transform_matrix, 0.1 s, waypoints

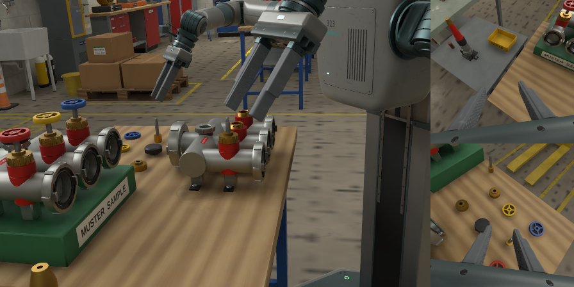R 470 -492 167, 55 -2 -83, -6 -100 -2, 45. L 584 276 312, 61 1 -79, 2 -100 0, 70. Base. Camera 951 925 513, -40 -85 -33, -89 45 -6
right matrix: 0.829 -0.065 0.555 0.470 -0.067 -0.998 -0.016 -0.492 0.555 -0.024 -0.832 0.167; gripper: 0.045
left matrix: 0.789 0.025 0.614 0.584 0.021 -1.000 0.014 0.276 0.614 0.002 -0.790 0.312; gripper: 0.070
base: 0.000 0.000 0.000

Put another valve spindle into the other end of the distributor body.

right matrix: 0.809 -0.043 0.587 0.471 -0.040 -0.999 -0.018 -0.512 0.587 -0.008 -0.810 0.138
left matrix: 0.790 0.025 0.613 0.584 0.021 -1.000 0.014 0.277 0.613 0.002 -0.790 0.312
base: 0.000 -0.001 0.000
